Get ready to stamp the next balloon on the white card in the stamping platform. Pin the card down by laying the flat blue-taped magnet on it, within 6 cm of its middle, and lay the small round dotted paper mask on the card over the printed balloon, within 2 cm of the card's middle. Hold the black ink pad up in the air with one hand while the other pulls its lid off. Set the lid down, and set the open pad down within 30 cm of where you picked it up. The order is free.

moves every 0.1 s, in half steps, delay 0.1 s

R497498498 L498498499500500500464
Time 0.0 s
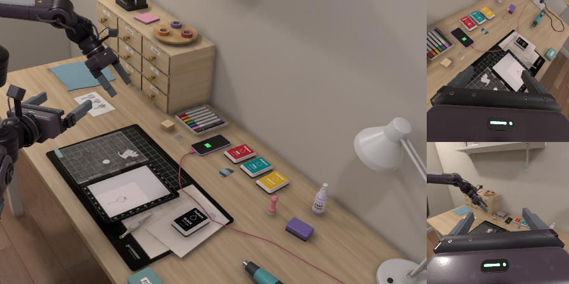C536 R434655490537507593593487464110e402713387 L450705587562573471475483405110e334643585

L512498496500502500500
L536500492501506498500
L559500490504508498500
L578500491504512498500
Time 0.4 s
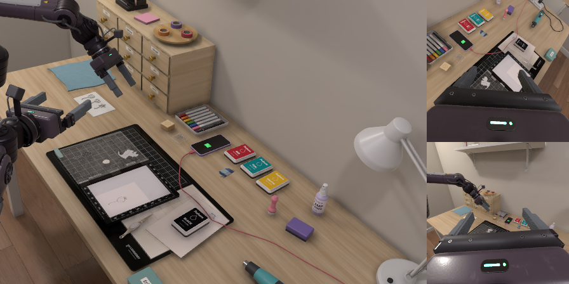C536 R433655490537507593593487464110e402713387 L456705586561573469472483405088e338643588

L589502488507514497500
L592502486507516497500e599518535
L592500486505518496500e603524529
L592498486506518494500e604528520
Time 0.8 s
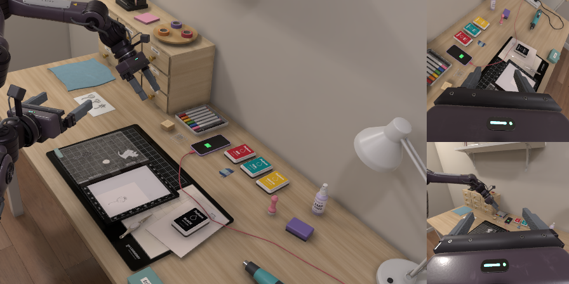C536 R434655490537507593593487464110e402713387 L476706584558573465461487409074e357645596

L594500487508518495500
L594502487507520497500
L594500487507520497500
L594500487508518495500
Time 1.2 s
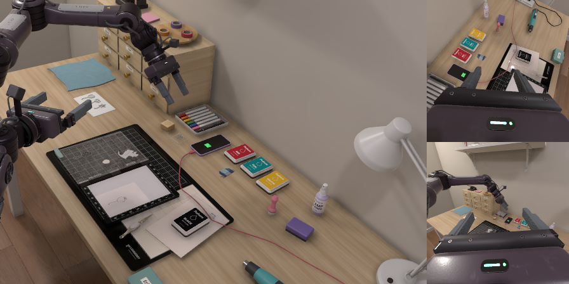C536 R434655490537507593593487464110e402713387 L501707581554574459445493417074e388655598

L592502486508516495500
L592500486507516497500
L584500488504514498500e624498437
L571502486504510498500e602476438
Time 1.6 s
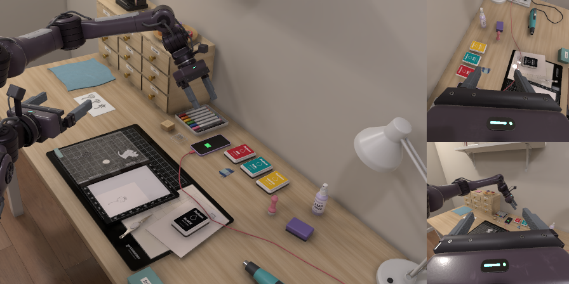C536 R434655490537507593592487464110e402713387 L519707578550574455436497423074e409661591

L562498492504506498500e597464427
L549500494503504499500e592462417
L541498496
L536496500502498497500
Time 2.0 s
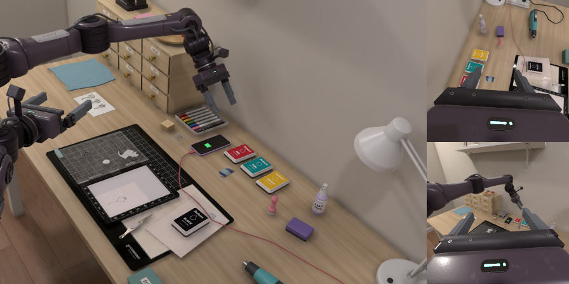C536 R434655490537507593592487464110e402713387 L534709576548574453432498427074e435653570

L534492498
L533496497
L531500496
L518502495
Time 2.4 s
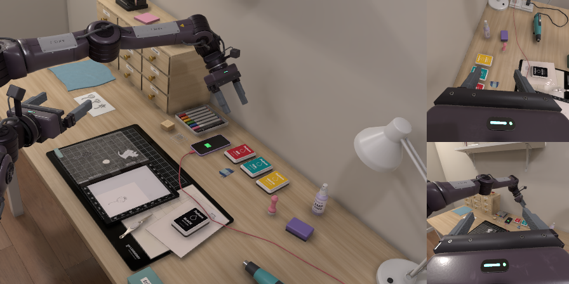C536 R434655490537507593593487464110e402713388 L543707576549574454432500427074e441653561

hold
hold
hold
hold
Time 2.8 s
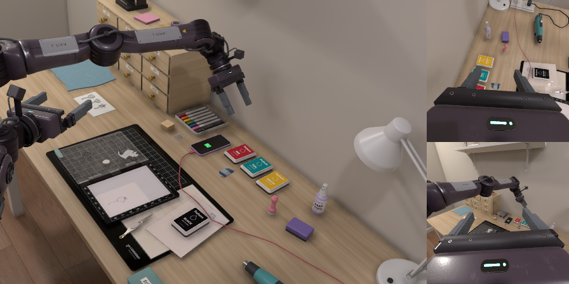C536 R434655490537507593593487464110e402713388 L544708576549574454432500427074e441654560

L495498497
R498502496 L495500497
R498508496e497510501 L493506496e501510498
R497514498e502518501 L493514496e501520498
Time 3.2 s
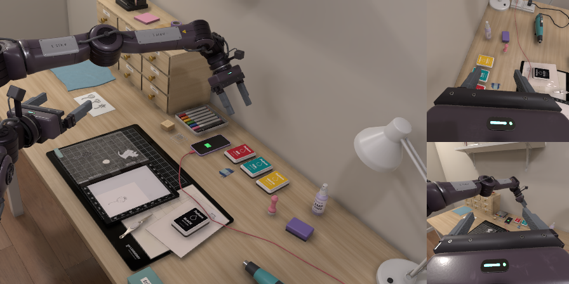C536 R434655490537507593593487464110e402713387 L544708576549574454432500426074e441654560

R498524499e503526502 L495522497e501530498
R498532499e502536501 L495532497e502538497
R497540498e496544500 L493540496e502544497
R497548498e487550499 L493546496e501548498
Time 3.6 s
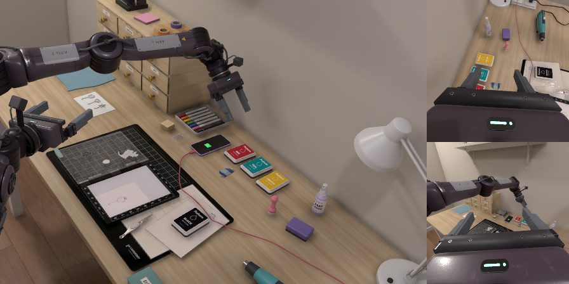C536 R434663490537507593593487464110e401721387 L544717576549574454432500426074e441662560

R497548498e488548500 L493544496e501546498
R497540498e497542501 L493538496e501544498
R497536498e502538501 L495536497e501542498
R497534498e504536500 L494534498e502542497
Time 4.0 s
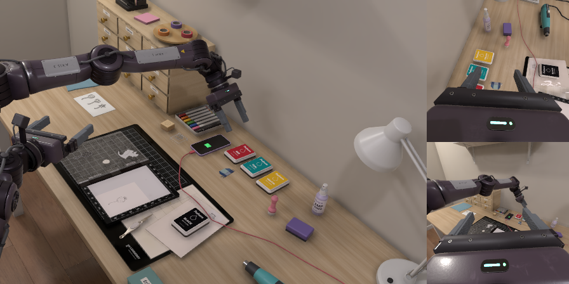C536 R434673490537507593593487464110e400731387 L544727576549574454432500426074e441671560

R498536499e502538501 L492534497e502542497
R498536499e502538501 L493534496e501540498
R497538498e497540501 L495536497e501542498
R497538498e497540501 L495536497e502542497
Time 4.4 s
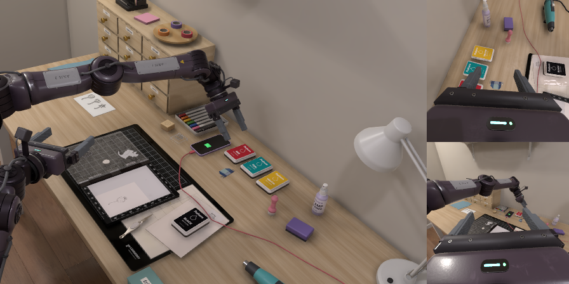C536 R434681490537507593593487464110e400738387 L544734576549574454432500426074e441678560

R497536498e500538500 L493536496e502542497
R497534498e503536499 L495534497e501540498
R497534498e503536499 L495532497e501540498
R497534498e502538501 L495532497e501540498
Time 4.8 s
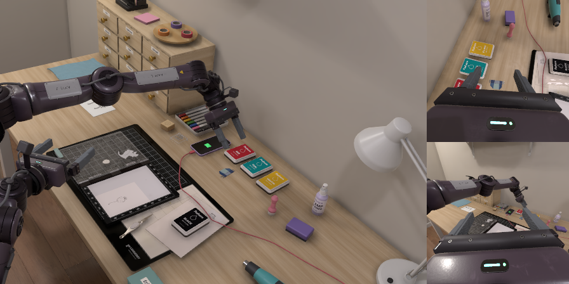C536 R434689490537507593593487464110e400746387 L544743576549574454432500426074e441686560

R498538499e499540502 L495534497e501540498
R498536499e500538500 L493534496e502540497
R498536496e500538500 L493534496e502540497
R498536496e500540500 L495536497e501542498
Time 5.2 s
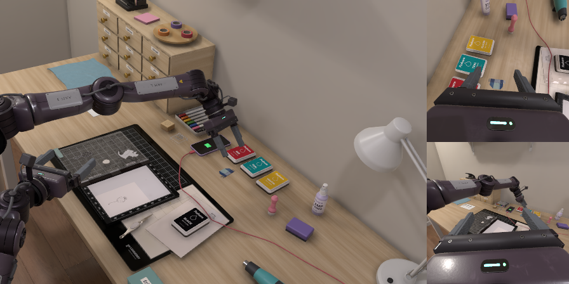C536 R434698490537507593593487464110e400754387 L544751576549574454432500426074e441695560

R497536498e502538501 L495536497e501542498
R498536499e502538501 L495536497e501542498
R498536499e502538501 L495534497e502542497
R497536498e502538501 L494534498e502540497
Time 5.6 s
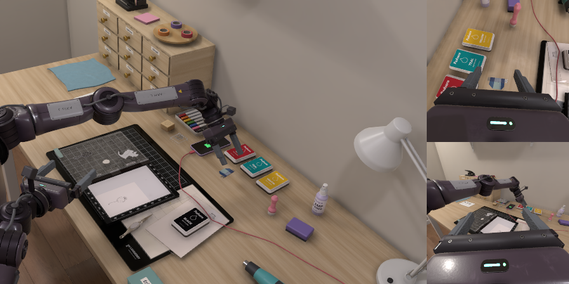C536 R434707490537507593593487464110e400765387 L544761576549574454432500426074e441706560

R497536498e500540500 L495534497e501542498
R497534498e504536500 L495532497e501540498
R498528499e513530501 L495526497e502536497
R498516499e513520501 L495516497e502526497
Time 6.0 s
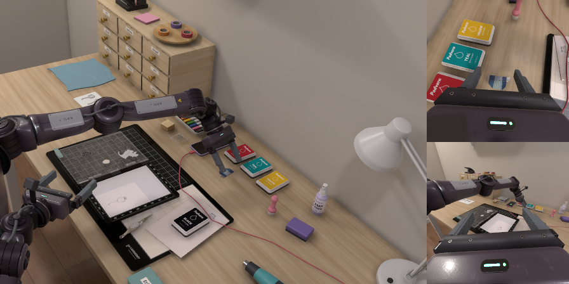C536 R434715490537507593593487464110e400771387 L544768576549574454432500426074e441712560

R498506499e506510502 L495504497
hold
hold
R497500498
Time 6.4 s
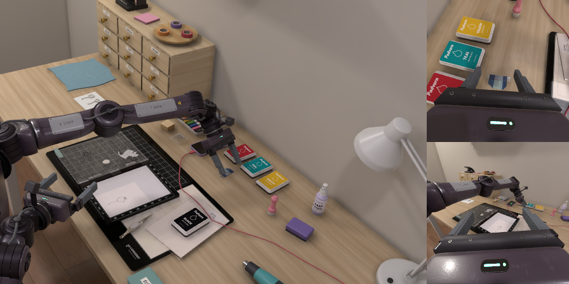C536 R434716490537507593593487464110e402774387 L544769576549574454432500426074e441715560

L495500497
L495500497500500500497
L495502497
L493506496
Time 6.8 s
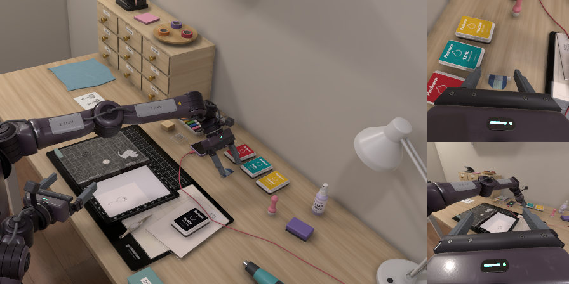C536 R434716490537507593593487464110e402774387 L544770576549574454432500426074e441715560

L492508495e495502508
L491508496502502501500e493500510
L492506497e496502507
L493508496
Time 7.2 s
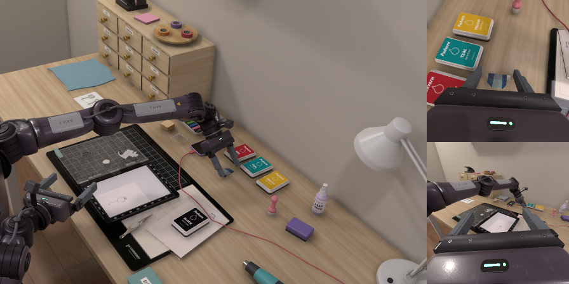C536 R434716490537507593593487464110e402774387 L543772576548575454432500427071e440715562

L493508496
L493508496
L493508496
L494510498
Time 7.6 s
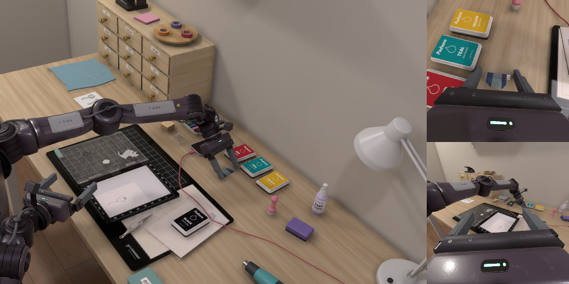C536 R434716490537507593593487464110e402774387 L543774575548575454431500427071e439716563

L494510498
L495498497
hold
hold
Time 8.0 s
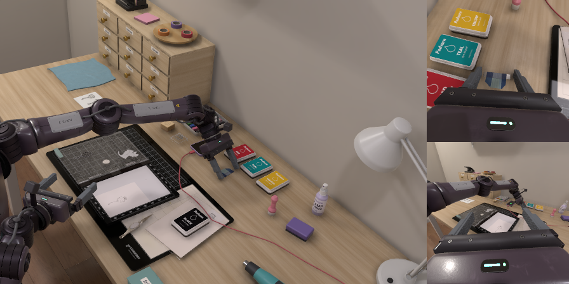C536 R434716490537507593593487464110e402774387 L543774575548574454432500427071e439716563

hold
hold
hold
L497498498500500500460
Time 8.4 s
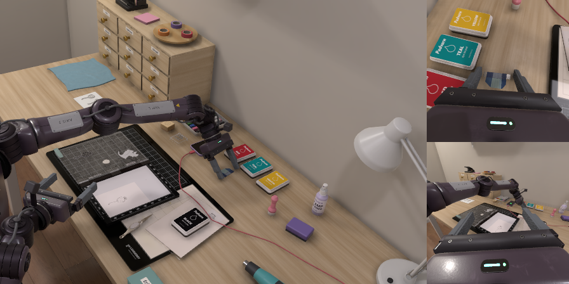C536 R434716490537507593593487464110e402774387 L543774575548575454432500427071e439715563

L497498498500502500460
L495498497501500498460
hold
L494500498500500500460
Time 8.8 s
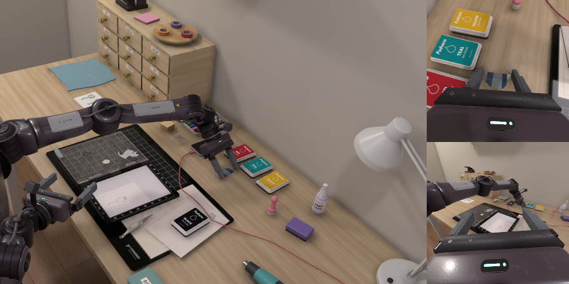C536 R434716490537507593593487464110e402774387 L543774575549574455432501427063e439715564

L495500497500502500490
L495500497500500500490
L495500497500500500490
hold
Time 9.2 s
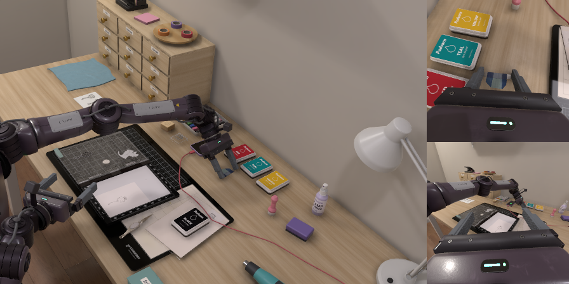C536 R434716490537507593593487464110e402774387 L543774575549574454431500427062e439716564

hold
hold
hold
L497498498
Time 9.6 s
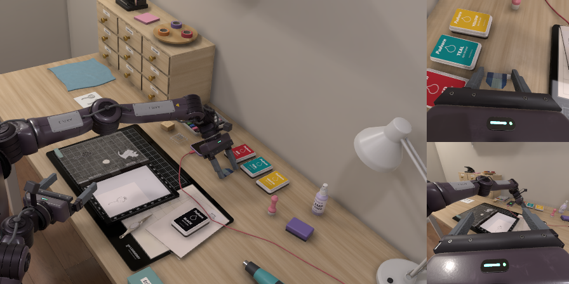C536 R434716490537507593593487464110e402774387 L543774575549574454431500427062e439716564

R498490499e500492500 L497492498e505498492
R498478499e500480500 L495478497e503484495
R497466498e497468501 L495464497e502470497
R495456497e502458501 L495452497e502462497
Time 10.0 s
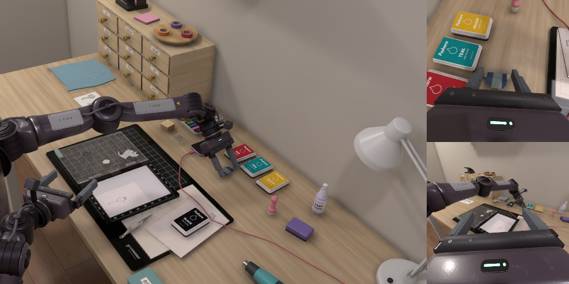C536 R434712490537507593593487464110e402770387 L543770575549574454431500427062e439711563

R497448498e512450500 L495444497e503456495
R498450499e511452502 L495448497e503458495
R498456499e502458501 L495456497e503462495
R497460498e497462501 L495458497e503464495
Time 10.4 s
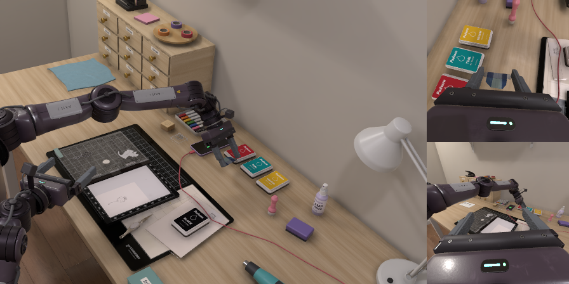C536 R434701490537507593593487464110e404759387 L543759575549574454431500427062e439701563

R497460498e497462501 L495458497e502464497
R497458498e497462501 L495456497e502462497
R497456498e500458500 L495456497e503462495
R497456498e502458501 L495454497e503462495
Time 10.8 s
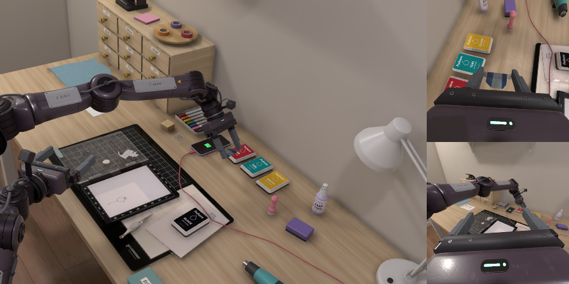C536 R434693490537507593593487464110e404752387 L543751575549574454431500427062e439694563

R499460497e499462502 L495458497e503464495
R498460499e499462502 L495458497e503464495
R497458498e500460500 L495458497e503464495
R497460498e496464500 L495460497e503466495
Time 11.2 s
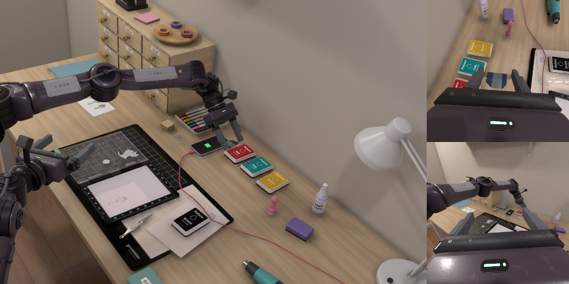C536 R434684490537507593593487464110e404743388 L543742575549574454431500427062e439685563

R497470498e484472499 L493470496e503470495
R497484498e483484501 L493482496e503482495
Le503498495
hold
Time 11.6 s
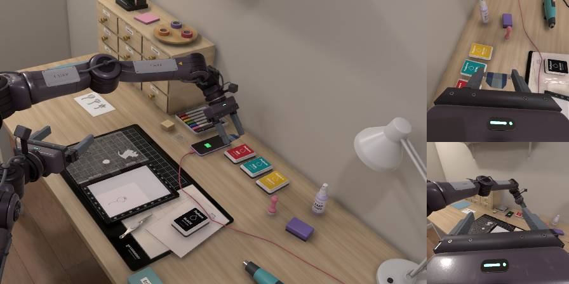C536 R433679490537507593593487464110e402736387 L543737575549574454431500427062e439678563

hold
L495494497
R497496498
L489504495499494502500e487496520
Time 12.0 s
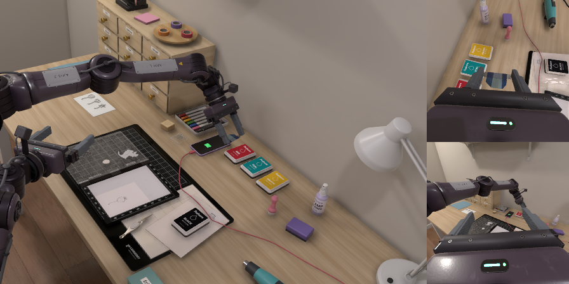C536 R434679490537507593593487464110e402737387 L543737575549574454431500427062e439678563

L474510485499488502500e456494560
L460506481500486500500
L454498480501484498500
L454502475501480498500
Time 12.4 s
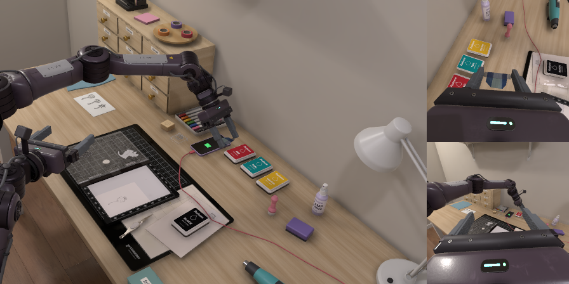C536 R434679490537507593593487465110e402737387 L536739573553575460440500420062e424679581

L454504472500478500500
L450510470500472500500
L444512469500468500500
L440512468500466500500
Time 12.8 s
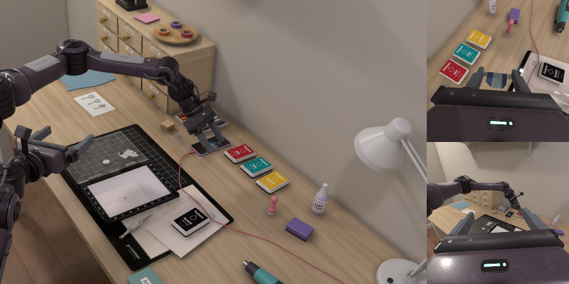C536 R434679490537507593593487464110e402737387 L525741567561575473459501409062e408681592

L439512470498464499500
L442512472498464499500
L444512473500466500500
L444512473500466500500
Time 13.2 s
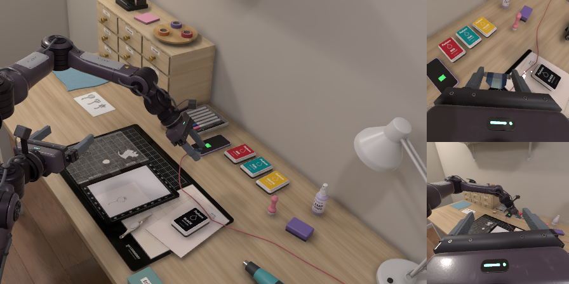C536 R434679490537507593593487465110e402737387 L512744561566574490485500401062e397681596

L444512473500464500500
L444512473500464500500
L443514475501464503500
L441514474501462503500
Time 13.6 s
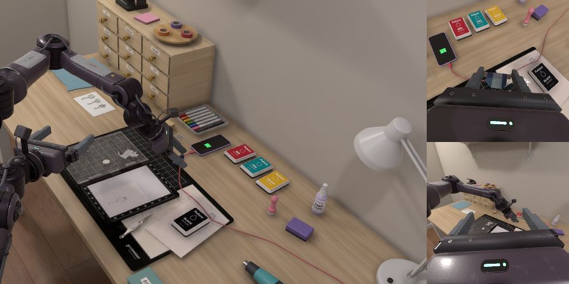C536 R434679490537507593593487464110e402737387 L500748556566574509513500401062e396682596

L440514471500462500500
L436516470500464500500
L435516472502466501500e562504474
L450512477502474501500e561502473
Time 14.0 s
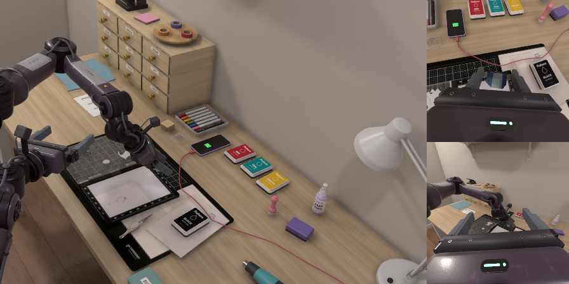C536 R434679490537507593593487464110e402737387 L488751550562574524537499407062e401683595

L471506486502482501500e549504479
L478510490501488503500e535506482
L480510487499490502500e532502483
L478510483500492500500e541472477
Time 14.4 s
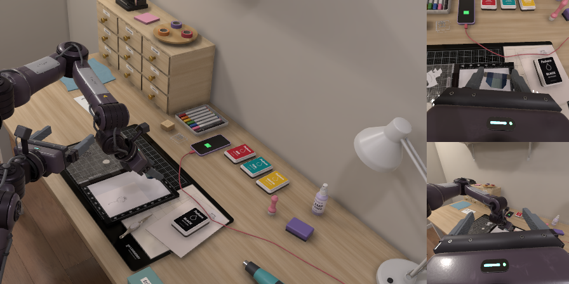C536 R434679490537507593593487464110e402736388 L480754547558575533549500413062e412683589

L477508488500490500500e549446472
L480506494500488500500e544446469
L470520490502490501500e549460460
L459540483502492501500e560476448
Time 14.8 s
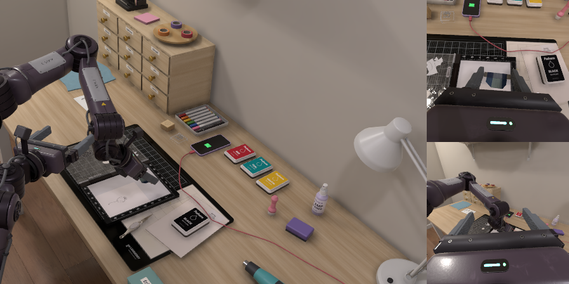C536 R434678490537507593593487464110e402737387 L476756545556574537555500417062e419675585

L460550481500494500500e552494453
L471548486e536508466
L484538492e522516481
L490524493
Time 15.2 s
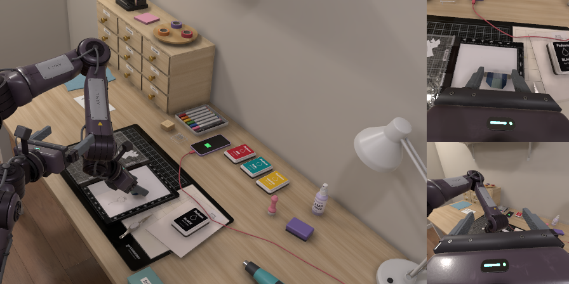C536 R434679490537507593593487464110e402736388 L469767542554574539558500419062e430672575

L493512496
hold
hold
L497496498500500500513
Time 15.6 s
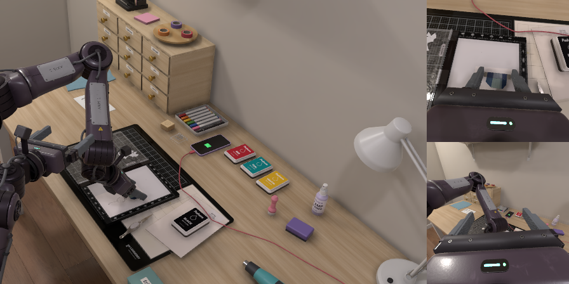C536 R434679490537507593593487464110e402736388 L469770542554575539558500419062e431675574

hold
hold
hold
hold
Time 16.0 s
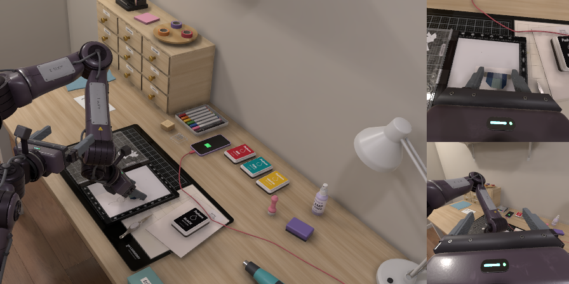C536 R434678490537507593593487464110e402736388 L469769541554575539558500419064e431674574

L498498499
hold
L498484499
L498460499e500474496
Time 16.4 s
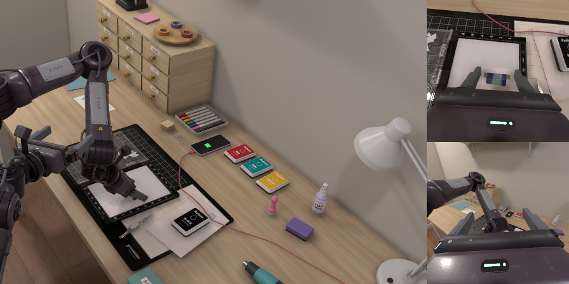C536 R434679490537507593593487464110e402736388 L469768541554575539558500419075e431674575

L488440511499500502500e473458520
L474432529495500508500e428470560
L462446544491500511500e392492582
L455472552490502512500e369526584
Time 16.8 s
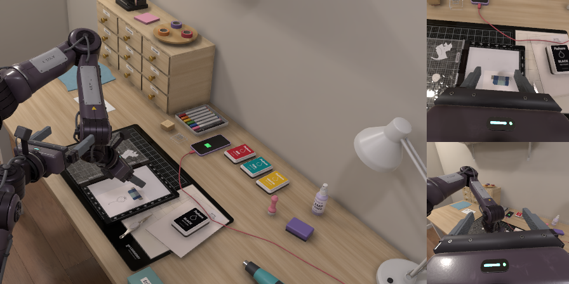C536 R434678489537507593593487465110e402737388 L465756546551578537558500419075e422668581

L455490552489502514500
L464500537491502511500
L473500528493502507500
L478498524497500505500e437534512
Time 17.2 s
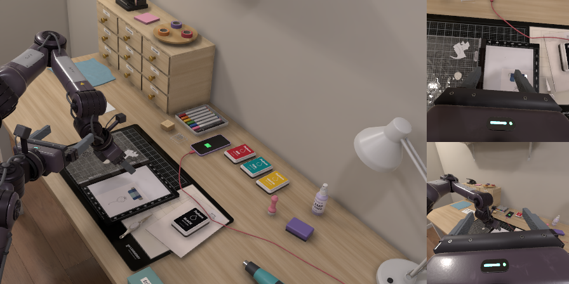C536 R433678490537507593593487465110e402737388 L457755556545585529556498417075e393679597

L480498523497500505500e451508506
L478500524496500507500e450508503
L478500524496500507500e450514503
L475498527494500506500e443510499
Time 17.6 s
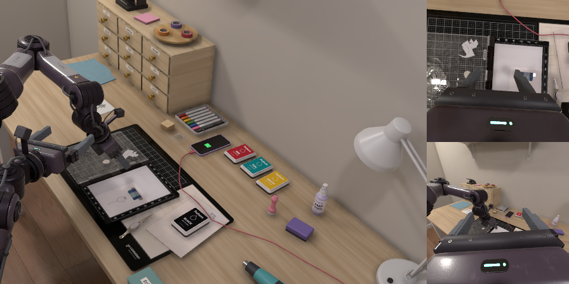C536 R434678490537507593593487465110e402736387 L452755562540588525556498417075e377686599

L460502548491500511500e412502496
L444508564487502516500e391496489
L446518561489502514500e409482486
L458530547492502509500e440472485
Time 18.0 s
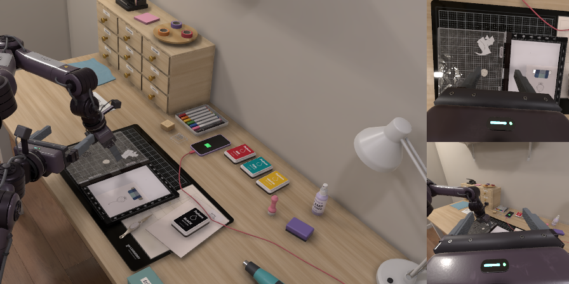C536 R433678490537507593593487465110e402737387 L442757574531593517556497417075e356685597

L477536528497500505500
L491538511
L496530502500500500500
L496518500
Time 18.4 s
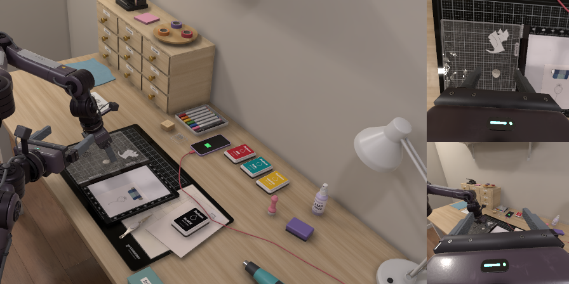C536 R434679490537507593593487464110e402737387 L439765578529594516555497417075e353682596

hold
hold
hold
hold
